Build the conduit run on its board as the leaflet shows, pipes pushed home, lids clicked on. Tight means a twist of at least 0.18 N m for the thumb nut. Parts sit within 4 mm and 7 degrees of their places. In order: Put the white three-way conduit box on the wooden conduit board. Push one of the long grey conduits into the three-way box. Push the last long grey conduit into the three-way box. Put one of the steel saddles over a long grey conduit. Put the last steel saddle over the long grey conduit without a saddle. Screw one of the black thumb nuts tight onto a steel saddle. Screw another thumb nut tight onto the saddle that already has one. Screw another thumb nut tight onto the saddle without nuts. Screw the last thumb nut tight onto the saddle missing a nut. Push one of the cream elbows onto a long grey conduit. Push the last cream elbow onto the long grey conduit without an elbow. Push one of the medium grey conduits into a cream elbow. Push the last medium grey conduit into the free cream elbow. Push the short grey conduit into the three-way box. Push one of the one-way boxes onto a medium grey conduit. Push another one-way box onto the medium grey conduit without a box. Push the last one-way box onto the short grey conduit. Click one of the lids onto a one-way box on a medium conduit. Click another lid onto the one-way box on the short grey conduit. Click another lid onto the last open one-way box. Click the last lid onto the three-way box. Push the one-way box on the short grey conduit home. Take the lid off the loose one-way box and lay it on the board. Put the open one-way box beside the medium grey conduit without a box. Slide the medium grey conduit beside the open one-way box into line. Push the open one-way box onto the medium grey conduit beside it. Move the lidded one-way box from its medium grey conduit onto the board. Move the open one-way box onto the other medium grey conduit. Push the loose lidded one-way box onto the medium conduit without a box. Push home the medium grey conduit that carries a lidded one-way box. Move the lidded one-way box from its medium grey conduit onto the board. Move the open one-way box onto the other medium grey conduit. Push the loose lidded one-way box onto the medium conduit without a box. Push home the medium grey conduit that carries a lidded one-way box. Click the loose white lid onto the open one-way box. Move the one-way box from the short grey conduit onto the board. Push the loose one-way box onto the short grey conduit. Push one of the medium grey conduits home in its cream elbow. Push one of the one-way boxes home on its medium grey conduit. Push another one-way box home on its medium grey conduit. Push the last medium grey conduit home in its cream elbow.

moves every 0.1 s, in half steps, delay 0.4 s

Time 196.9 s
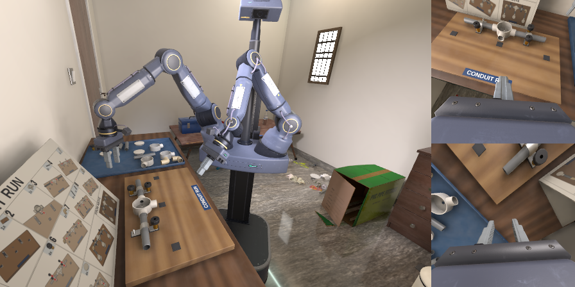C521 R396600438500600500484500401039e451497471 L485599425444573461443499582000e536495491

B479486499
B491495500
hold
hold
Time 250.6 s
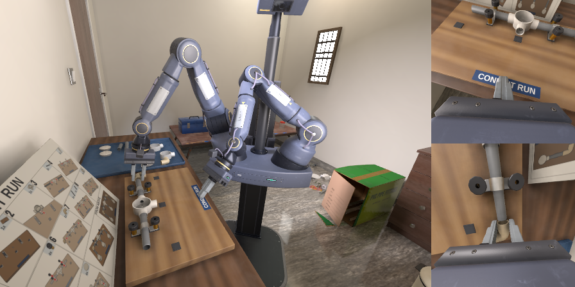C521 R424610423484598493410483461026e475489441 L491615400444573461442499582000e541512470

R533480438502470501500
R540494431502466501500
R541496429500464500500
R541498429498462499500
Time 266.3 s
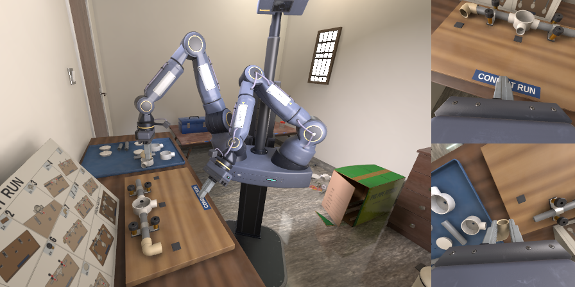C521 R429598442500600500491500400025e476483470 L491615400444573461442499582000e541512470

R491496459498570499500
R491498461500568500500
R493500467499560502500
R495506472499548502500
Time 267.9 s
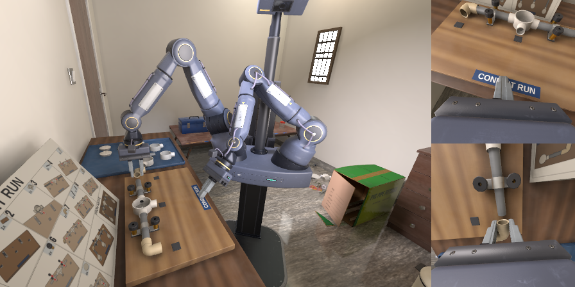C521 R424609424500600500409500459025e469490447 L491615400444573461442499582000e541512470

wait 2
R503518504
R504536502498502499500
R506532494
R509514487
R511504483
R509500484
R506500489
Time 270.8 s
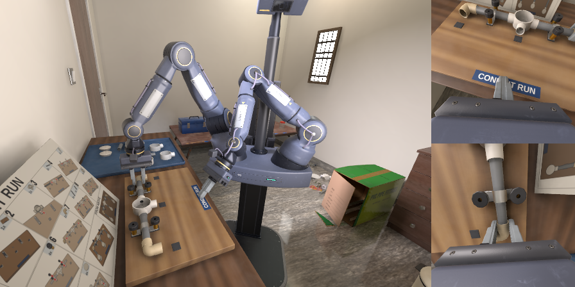C521 R427615418499600501408500460025e468493440 L491615400444573461442499582000e540512470

R507500490
R504500497
R503500499
R502500501
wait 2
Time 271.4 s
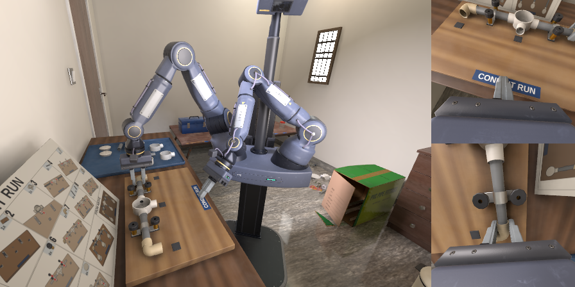C521 R427615418500600500408500460025e468493441 L491615400444573461442499582000e541512470

hold
hold
hold
R502500501500500500510
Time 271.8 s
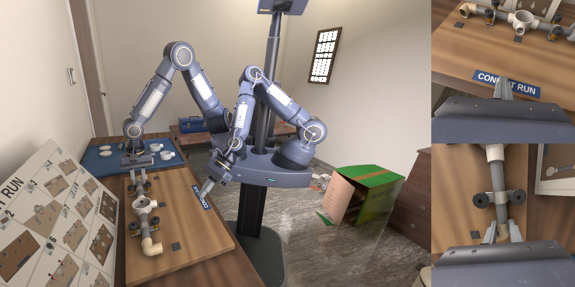C521 R427615418500600500408500460025e468493441 L491615400444573461442499582000e541512470

R502500501500500500507
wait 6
R502500501
hold
hold
hold
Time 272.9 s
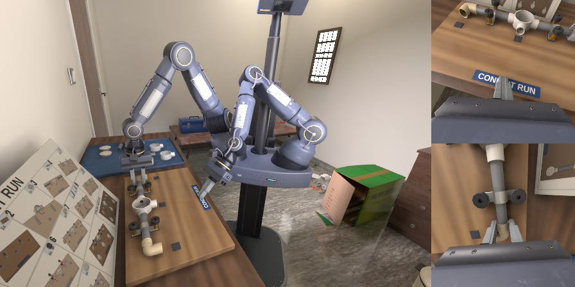C521 R427615419500600500408500460032e468493441 L491615400444573461442499582000e541512470

R502470501
R502442501499498502500
R500434509499494502500
R496438520500486500500
R486458547500468500500
R480480571500450500500
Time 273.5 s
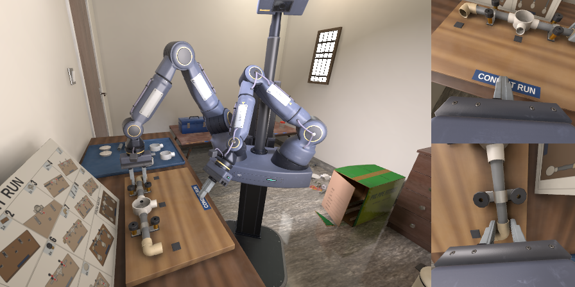C521 R427609419500600499409499460032e471490445 L491615400444573461442499582000e541512470

R476492587500440500500
R475494593502434501500
R474494598502432501500
R474494595502432501500
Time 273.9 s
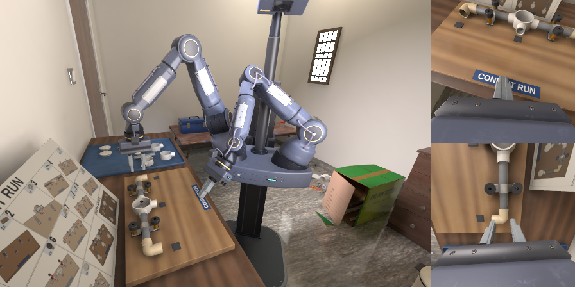C521 R425601426500600499417499444032e472486456 L491615400444573461442499582000e541512470

R473494597500432500500
R475494593500432500500
R474494595502432501500
R474494595502432501500
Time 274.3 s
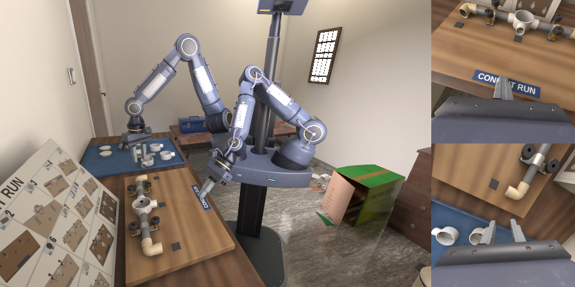C521 R419599449500600499459499409032e472485466 L491615400444573461442499582000e541512470

R474494595502432501500
R475496589502436501500
R479504577502444501500
R485516558502458501500
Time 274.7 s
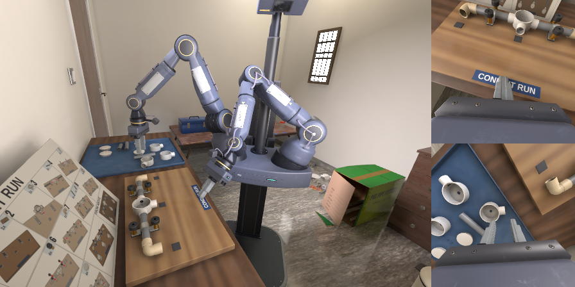C521 R413598470500600499508499400032e470485470 L491615400444573461442499582000e541512470

R492534532502476501500
R499550511500490500500
R502544501
R502528501
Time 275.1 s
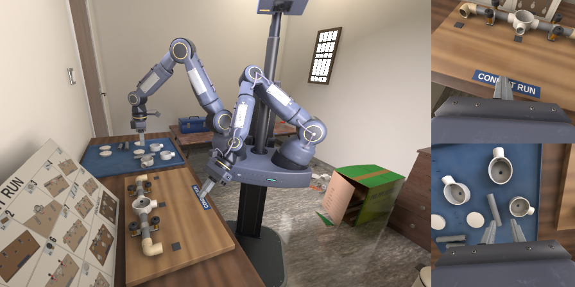C521 R409599486500600499544500410032e465488471 L491615400444573461442499582000e541512470

R503512499
R501506498
hold
hold
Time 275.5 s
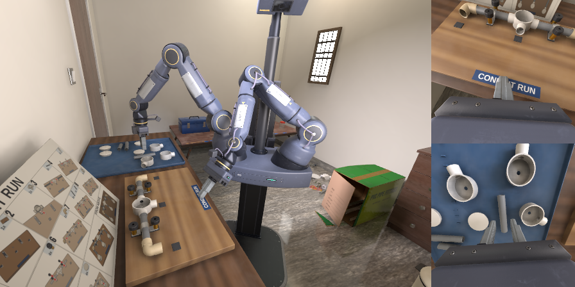C521 R408608489500600500551500414032e459492470 L491615400444573461442499582000e541512470

hold
R501518498
R501536498
R500542500
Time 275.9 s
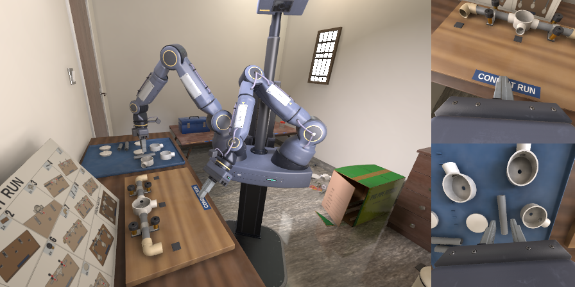C521 R408609489500600500551500414032e458493470 L491615400444573461442499582000e541512470

R502532501
R503522499
R503512499
R502506501
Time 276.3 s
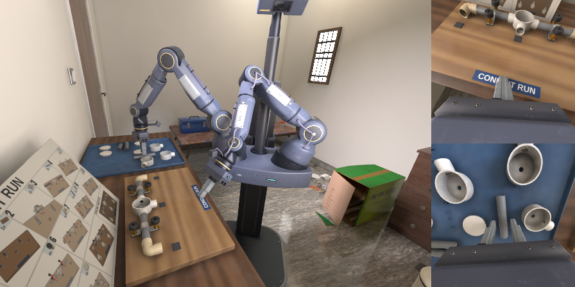C521 R408615488500600500551500414032e454496469 L491615400444573461442499582000e541512470

hold
R500500500
R501500498500500500468
hold
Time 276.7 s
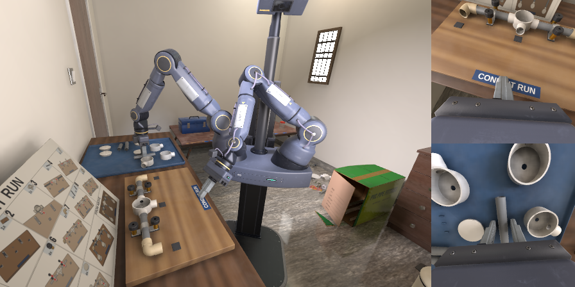C521 R408619489500600500551500414032e452498469 L491615400444573461442499582000e541512470

hold
R502498501
hold
hold
hold
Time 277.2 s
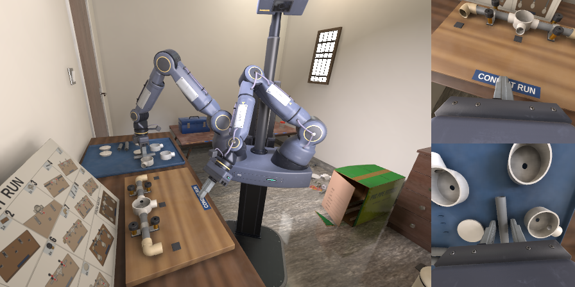C521 R408619488500600500551500414020e451498469 L491615400444573461442499582000e541512470

hold
R503470499
R503440499
R504420497502498501500
R506418489502494501500
R520438468500480500500
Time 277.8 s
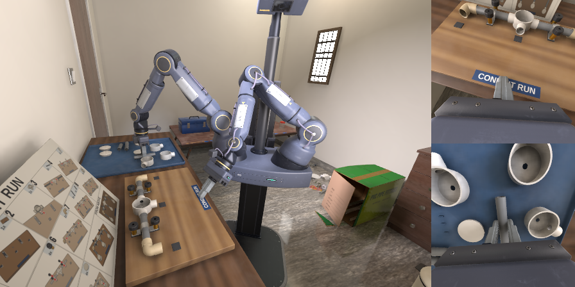C521 R408617488500600500551500414019e453497469 L491615400444573461442499582000e541512470

R534468446500466500500
R544486424500452500500
R553494410500444500500
R556498405500442500500
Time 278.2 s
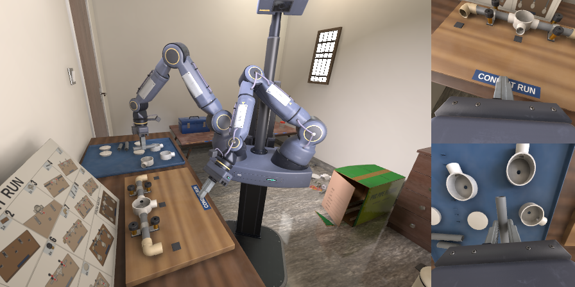C521 R409602487499600500554501416019e465488471 L491615400444573461442499582000e541512470

R555498407501442498500
R555496407501442498500
R556496405498440499500
R559496404498440499500
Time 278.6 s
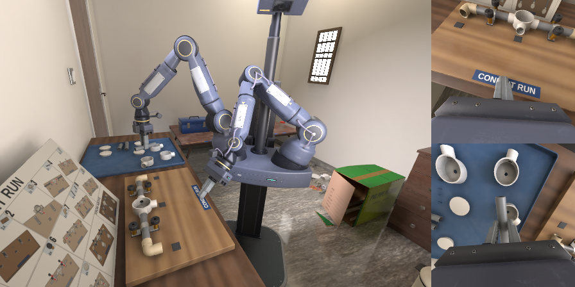C521 R420600467499600500584501446019e474484474 L491615400444573461442499582000e541512470

R558496406500442500500
R555496407500442500500
R556498410500442500500
R558498406498442499500
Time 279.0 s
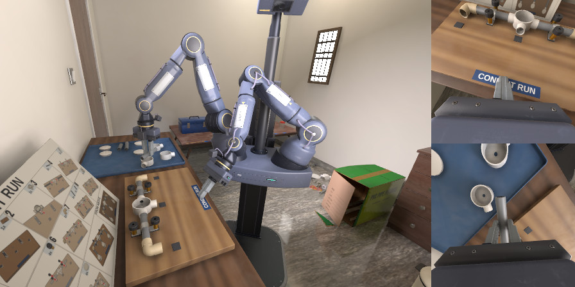C521 R431599446500600500599500488019e476482474 L491615400444573461442499582000e541512470

R558496406498442499500
R556496405500440500500
R555498407500442500500
R557498408500442500500
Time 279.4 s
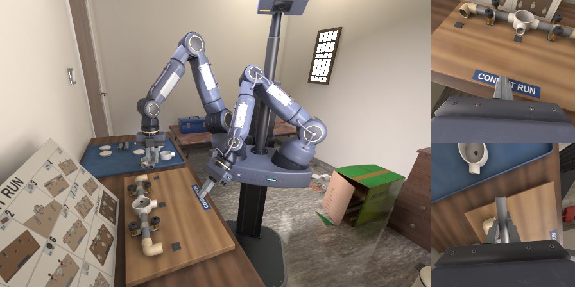C521 R441599429499600500596500527019e474483470 L491615400444573461442499582000e541512470

R557496408500442500500
R554496409498442499500
R554496409498442499500
R556496410500442500500
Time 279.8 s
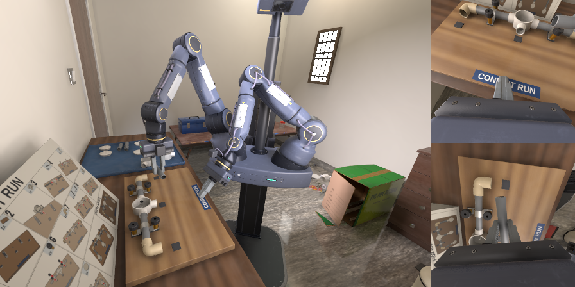C521 R453598408500600500575500566019e471486459 L491615400444573461442499582000e541512470

R557498408500442500500
R557498408500442500500
R557496408498442499500
R557496408498442499500
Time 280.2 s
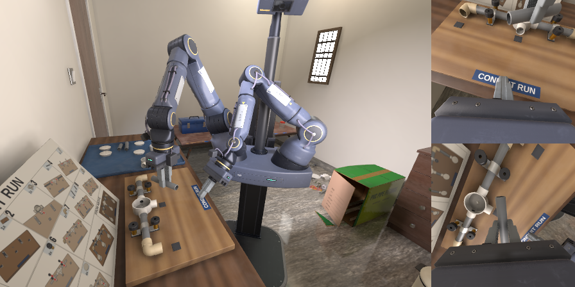C521 R466597384500600501533500594019e470490445 L491615400444573461442499582000e541512470

R554498409500442500500
R547504421500450500500
R539514437498460499500
R524534463497476501500
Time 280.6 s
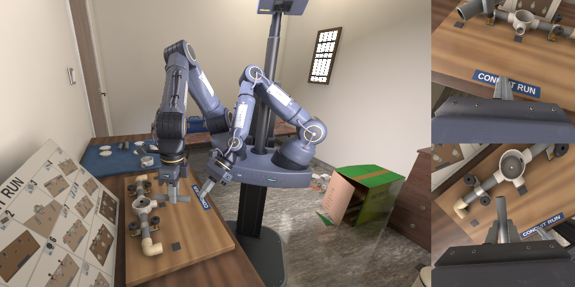C521 R476597366500600500495500600019e470498430 L491615400444573461442499582000e541512470

R512550486497490501500
R504544497
R500530500500500500500
R502514501
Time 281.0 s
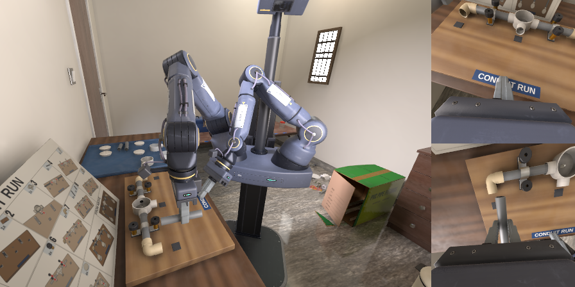C521 R485599350500600501462499592019e473506418 L491615400444573461442499582000e541512470

R502506501
R501502503
hold
hold
